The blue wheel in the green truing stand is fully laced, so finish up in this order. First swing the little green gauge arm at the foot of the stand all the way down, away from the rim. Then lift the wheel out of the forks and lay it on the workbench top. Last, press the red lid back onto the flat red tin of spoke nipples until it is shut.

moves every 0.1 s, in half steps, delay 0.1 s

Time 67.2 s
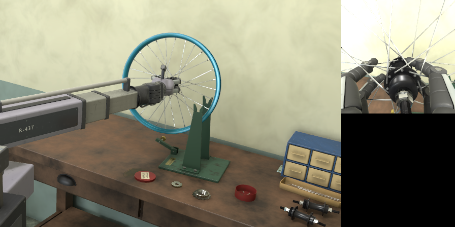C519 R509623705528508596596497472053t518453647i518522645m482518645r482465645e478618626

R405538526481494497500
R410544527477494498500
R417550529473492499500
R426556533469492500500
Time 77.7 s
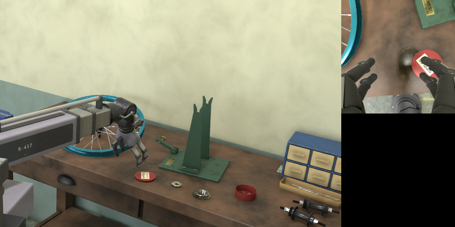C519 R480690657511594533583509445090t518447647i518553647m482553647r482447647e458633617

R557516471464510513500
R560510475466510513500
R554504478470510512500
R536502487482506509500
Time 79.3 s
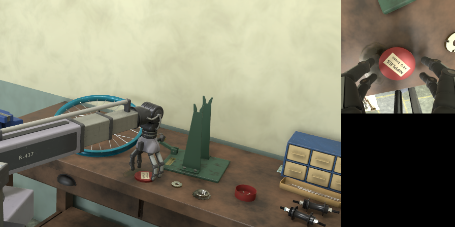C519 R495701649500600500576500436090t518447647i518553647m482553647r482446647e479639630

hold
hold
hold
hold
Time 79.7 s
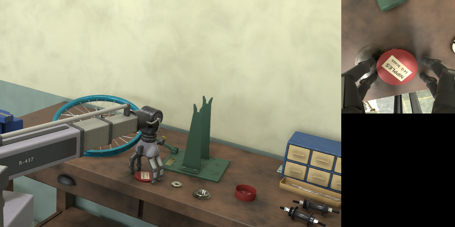C519 R495703649500600500576500436090t518447647i518553647m482553647r482446647e479642630

hold
hold
R500502500
hold
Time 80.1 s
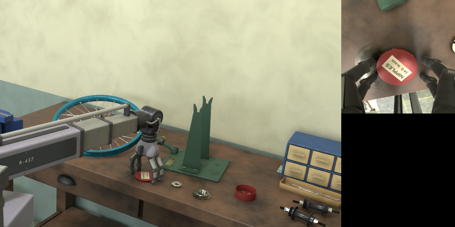C519 R495703649500600500576500436091t518447647i518553647m482553647r482446647e479642630

hold
hold
Rt500505499i500495500m500495500r500506500
hold
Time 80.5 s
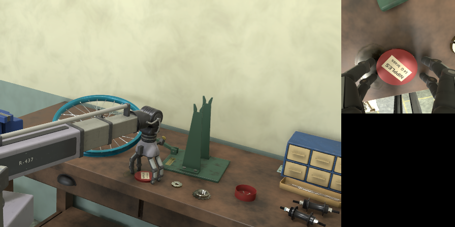C519 R495703649500600500577500436089t518448647i518553647m482553647r482446646e479642630

Rt500504500
Ri500494500m500495500r500506500
Rt500501500m500494500r500507500
Rt500501500i500494501r500506501
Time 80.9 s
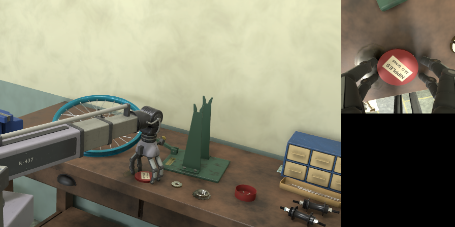C519 R495704649500600500576500436083t518452647i518551646m482551646r482450646e479642630

Rt500502500i500494501m500494501r500506501
Rt500502500m500494501r500506501
Rt500502500m500494500
Rt500502500m500495500
Rt500498500i500495500m500499500
hold
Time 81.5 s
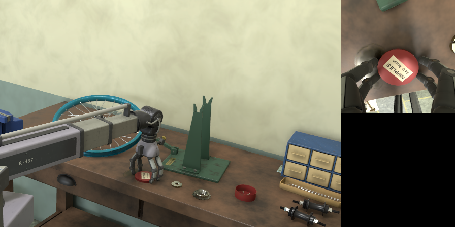C519 R495703649500600500576500436080t518454647i518549646m482546646r482452646e479642630

Ri500499500r500501500
Rt500504500i500495500m500494500r500506500
Rt500508500i500489500m500488500r500512500
Rt500508500i500488500m500487500
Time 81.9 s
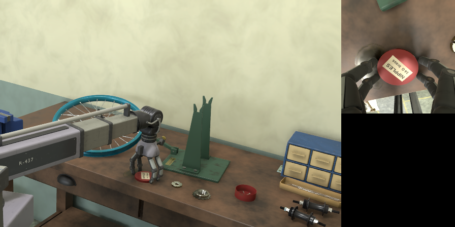C519 R495703649500600500576500435080t518453647i518548646m482546646r482453646e479642630

Rt500507500i500489500m500486500r500512500
hold
Rt500507499i500491500
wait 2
Rt500506500i500492500m500489500r500510500
Rt500504500i500494500m500491500r500508500
Rt500503500i500496500m500492500r500506500
Rt500503500i500497500m500493500r500505500
Rt500502500i500498500m500494500r500504500
hold
R500500502i500499501m500495500r500503501
R500490502t500502500r500502501e500490498
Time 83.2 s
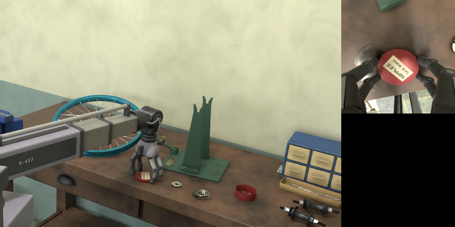C519 R495703649500600499576500436075t519455647i518545646m482545646r482455646e479642630

R500474502e500474498
R500458500e500460498
R500452498m500496500e500454498
R500460500e500460498
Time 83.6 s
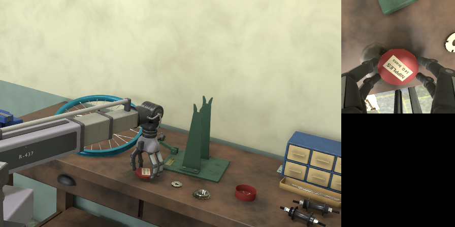C519 R495698649500600500576500436075t519455647i518546647m482545646r482455647e479637630

R500474500t499501500e500474500
hold
hold
Rt500502500i500499500
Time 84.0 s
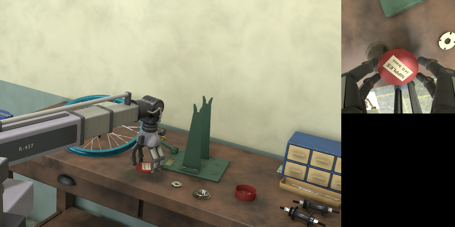C519 R495693649500600500576500436076t518454647i518546647m482545646r482455647e479632630

hold
hold
R510500498500502500500
R523500494500504498500
R542500487500506498500
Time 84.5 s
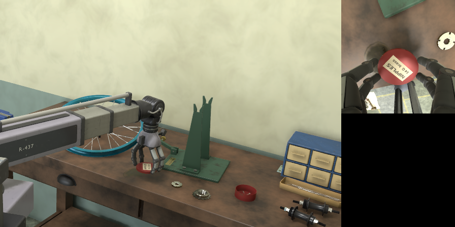C519 R496693648500600500576500435076t518454647i518546647m482545646r482455647e480632630

R559500481501508498500
R580500476501510498500
R594500470501512498500
R603500468501514498500
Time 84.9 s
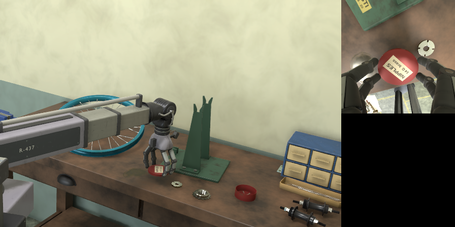C519 R510693644501600501572499430076t518454647i518546647m482545646r482455647e490632627

R605500465501514498500
R605500467501514498500
R607500467501514498500
R605500465501514496500
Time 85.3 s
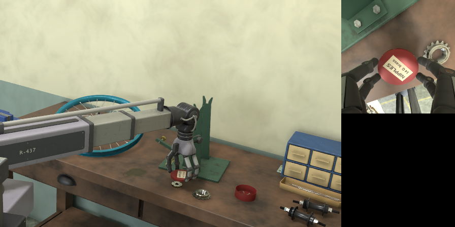C519 R535693637503600502563500422076t518454647i518546647m482545646r482455647e514632620

R604500463501514496500
R604500463501514498500
R607500465501512498500
R603500466503512495500
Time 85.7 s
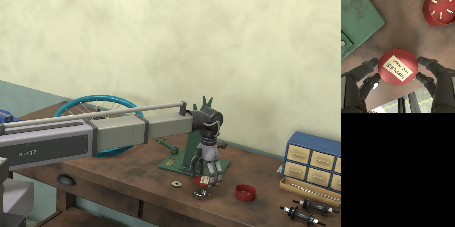C519 R555693630504600503556500417076t518454647i518546647m482545646r482455647e529632616

R599500467503512495500
R583500471501510498500
R568500477501508498500
R549500483501506498500
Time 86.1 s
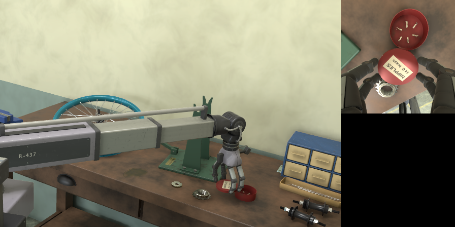C519 R574693624507600504549500413076t518454647i518546647m482545646r482455647e547632610

R528500489
R513500495
R504500499
hold
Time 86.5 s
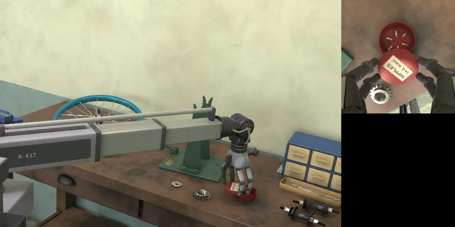C519 R580693622508600504548500412076t518454647i518546647m482545646r482455647e553632607

hold
R503500503
R510500506
R517500508
R524500513
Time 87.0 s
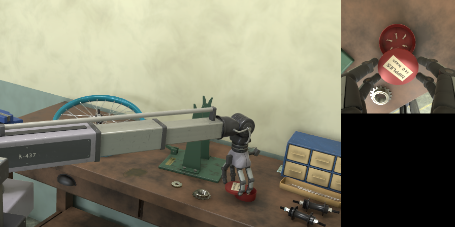C519 R581693623508600504548500412076t518454647i518546647m482545646r482455647e554632608

R531500517
R534500520
R532500519
R527500516
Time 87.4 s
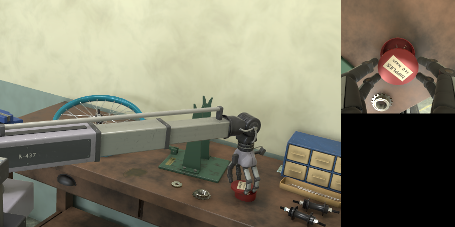C519 R588693627508600504548500412076t518454647i518546647m482545646r482455647e562632612

R519500512
R512500507
R505500503
hold
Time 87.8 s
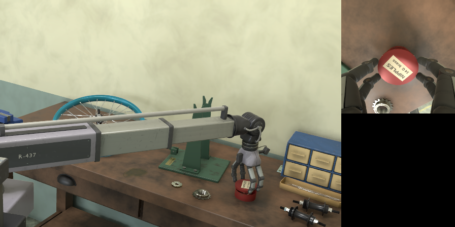C519 R591693628508600504548500412076t518454647i518546647m482545646r482455647e564632614

hold
R500504500
R500512500e500512502
R500518500e500518502
R500516500e502516501
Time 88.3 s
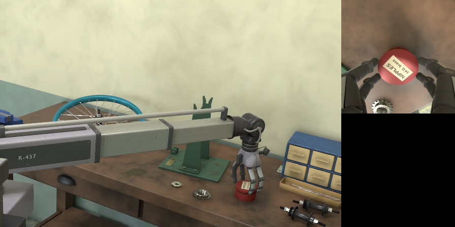C519 R591694628508600504548500412076t518454647i518546647m482545646r482455647e564633614

hold
hold
hold
R504500501
R507500502
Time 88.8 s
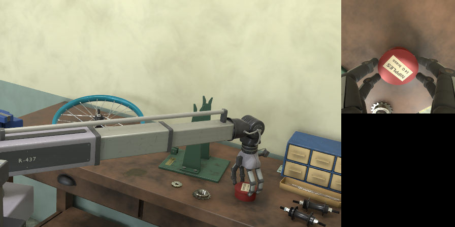C519 R591696628508600504548500412076t518454647i518546647m482545646r482455647e564635614

R505500503
hold
hold
R500502500
R500508500
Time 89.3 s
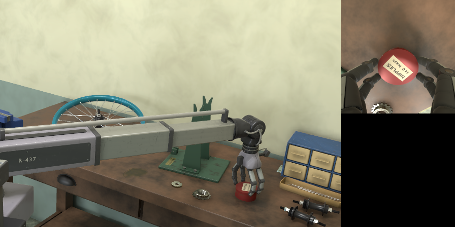C519 R592696629508600504548500412076t518454647i518546647m482545646r482455647e565635614

R500514500e500514502
R500516500e500516502
hold
hold
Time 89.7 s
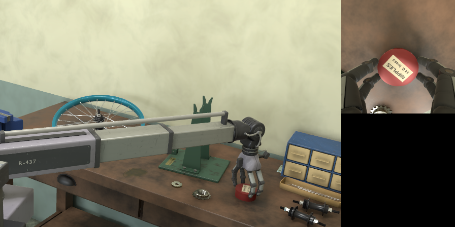C519 R592698629508600504548500412076t518454647i518546647m482545646r482455647e565637614

hold
Rt500505500i500495499m500491500r500506499
Rt500516498i500479497m500476497r500522497
Rt500529494i500462491m500459490r500539490
Rt500537491i500452485m500449483r500549484
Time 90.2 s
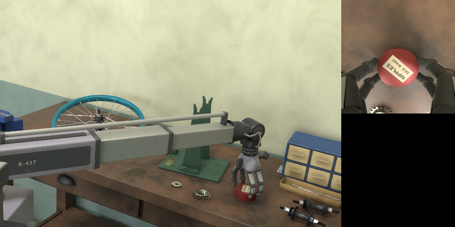C519 R592698629508600504548500412073t518455647i518544646m482544646r482456646e565637614

hold
Rt499535491i500452485
hold
R500506500e500506502
R500514500e500514502
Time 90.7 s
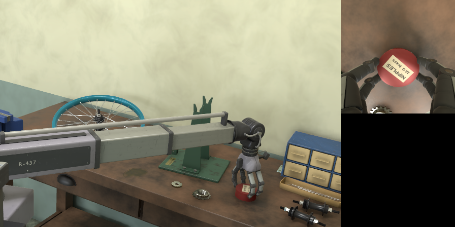C519 R592699629508600504548500412070t519457646i518544646m482543646r482458646e565637614

R500516500e500514500
hold
hold
hold
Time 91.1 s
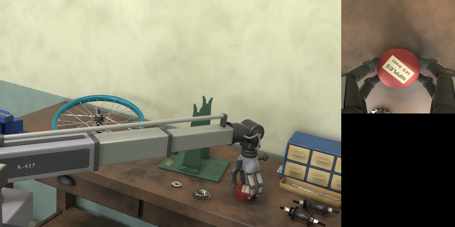C519 R592700629508600504548500412070t520458646i518544646m482543646r482459646e565639615

hold
hold
R502510500
hold
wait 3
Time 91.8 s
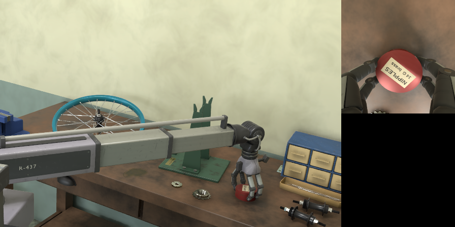C519 R592701629507600504548500412066t519460646i518541646m482540646r482461646e565640614

hold
R500502500
R500506502
R500508502
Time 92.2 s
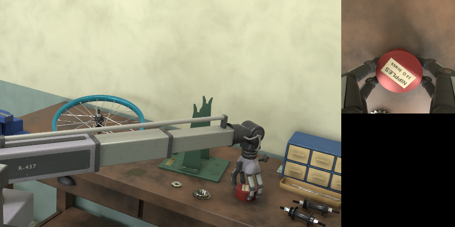C519 R592701629507600504548500412066t519460646i518541646m482540646r482461646e565640614

hold
hold
hold
Rt499521496i500469493m500468493r500531493
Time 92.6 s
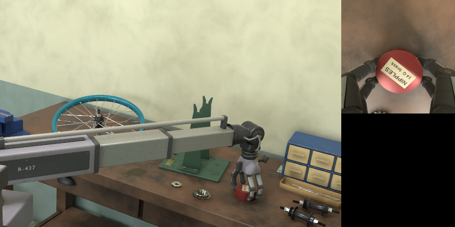C519 R592702629507600503548499412066t519460646i518541646m482540646r482461645e566641615

Rt500505500i500492500m500492500r500508500
Rt500499500i500501500m500500501r500500501
R502504500t500499500i500501500m500501500r500499500
Rt500498500i500501500m500501500r500499500
Rt500498500i500501500m500501500r500499500
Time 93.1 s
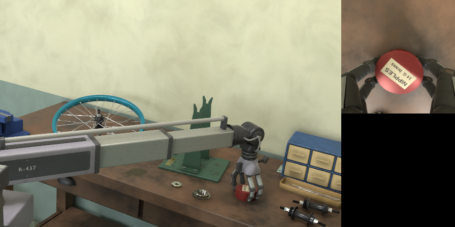C519 R592703629507600504548500412070t520458646i518544646m482543646r482458646e566641615

Rt499494500i500506500m500505500r500493500
Rt499489500i500512500m500512500r500487500
Rt499492500i500509500m500509500r500489500
Ri500503500m500505500r500495500
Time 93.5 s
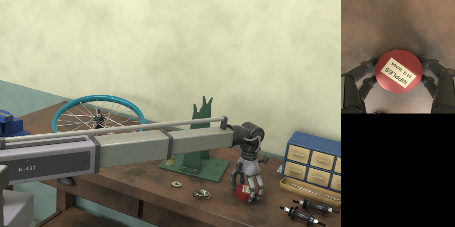C519 R592702629508600504548500412083t519451646i518550646m482549646r482452646e565641614

hold
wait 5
R500498500
R500488500e500488502
R500472500e500472502
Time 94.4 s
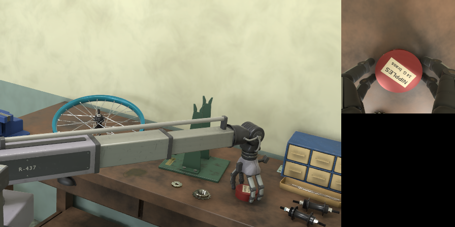C519 R592702629508600504548500412090t519447646i518554646m482554646r482446646e565641614

R500458500e500460502
R500458500e500458502
R500472500e500472502
R500488500
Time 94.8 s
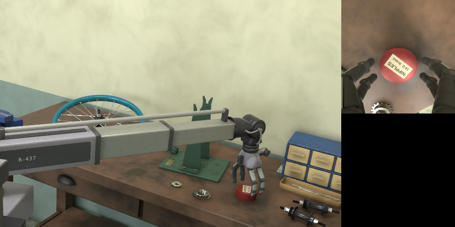C519 R592694629508600504548500412090t519447646i518554646m482554646r482446646e565633614

hold
hold
R500502500499500502500t500508500i500495500m500495500r500505500
R500502502497500505500t500513500i500489500m500489500r500511500
R502502501496500507500t500513500i500487500m500488500r500513500
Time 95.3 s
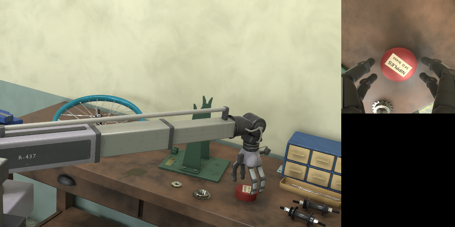C519 R592694629507600504548500412087t519449646i518552646m482553646r482447646e566632615

R502502500494500510500t500506500i500487500m500488500r500513500
R504500499496500509500t500502500i500488500m500488500r500512500
R502500500498502507500t500502500i500495500m500495500r500505500
R500500500t500504500i500495500m500495500r500505500
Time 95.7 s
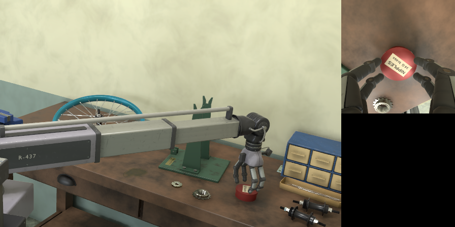C519 R592694629501600501548500412060t519460646i518537646m482538646r482463646e570632617

R500500500498500500500t500504500m500497500
Rt500505500
Ri500496500m500495500r500504500
Rt500504500
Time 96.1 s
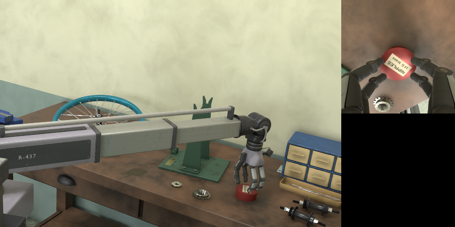C519 R592694629500600500547500412051t519465646i518533646m482533647r482467646e571632617

Rt500504500
Rt500508499i500489498m500489498r500511498
Rt500501500i500499500m500499500r500501500
Rt500506499i500491498m500491498r500509498
